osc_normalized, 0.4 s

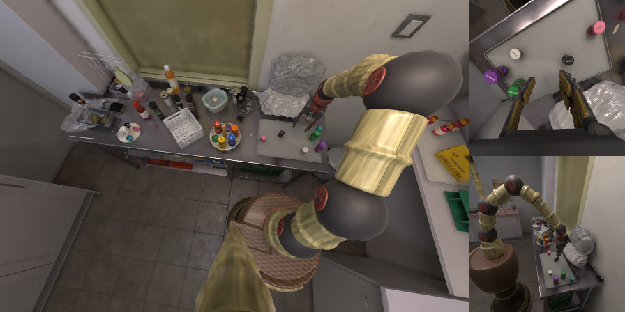R 597 -29 157, -1 1 -100, 28 96 1, 55. Base. Camera 32 207 928, 34 10 -93, 27 -96 0

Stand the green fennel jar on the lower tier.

[0.126, -0.539, -0.085, 0.001, 0.003, 0.019, 0.16, 0.000, 0.000, 0.000]
